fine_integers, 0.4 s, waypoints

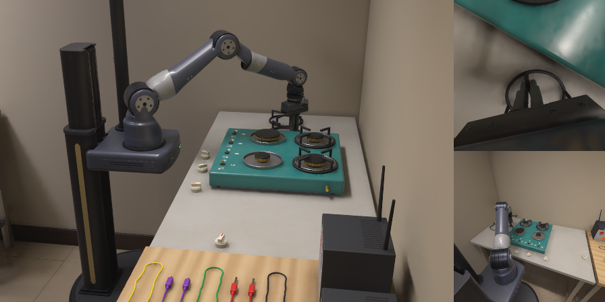R 613 289 885, 0 -1 -100, -72 -70 1, 8. Base. Camera 634 -1807 1650, -13 91 -38, 99 14 0
61306,28876,88474,28884,-12155,62,770,0,0,0

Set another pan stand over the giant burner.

60786,27198,95865,28944,-12176,17,0,2,9,-1
